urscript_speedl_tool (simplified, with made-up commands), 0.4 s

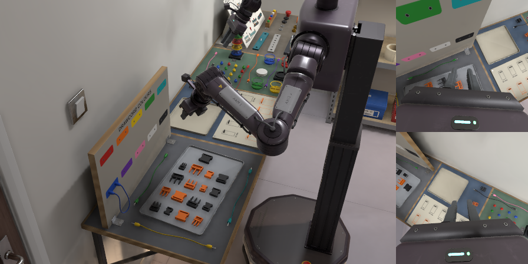R 116 978 1858, -53 84 -12, -22 0 98, 24. L -44 1037 1401, -36 84 40, 75 0 66, 24. Base. Camera 1276, 0 63 78, 100 0 0

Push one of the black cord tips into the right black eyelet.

right: speedl(in_tool([-0.002, 0.003, 0.000, 0.00, 0.00, 0.00]), a=5)
right: rq_move(199)
left: speedl(in_tool([0.002, 0.003, 0.000, 0.00, 0.00, 0.00]), a=5)
left: rq_move(199)
set_base([0.048, -0.218, -0.004])
